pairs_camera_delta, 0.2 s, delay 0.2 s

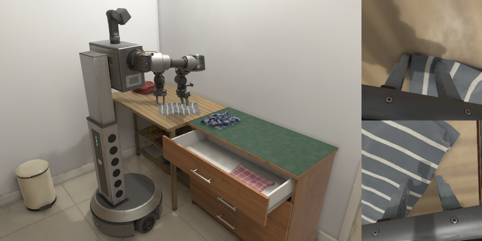R 34 -133 2230, 17 81 57, 67 32 -67, 45. L -174 -151 2460, 2 91 41, 100 0 -5, 43. Base. Camera 1670, -2 -91 -41

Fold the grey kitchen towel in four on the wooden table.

R: position x=-31 y=-1 z=+0 rotation rx=-1.1 ry=+14.5 rz=+7.9 | L: position x=+0 y=+1 z=+1 rotation rx=+0.0 ry=-0.1 rz=+0.1 grip=-1 | base forward=+0 left=+0 turn_left=+0.0
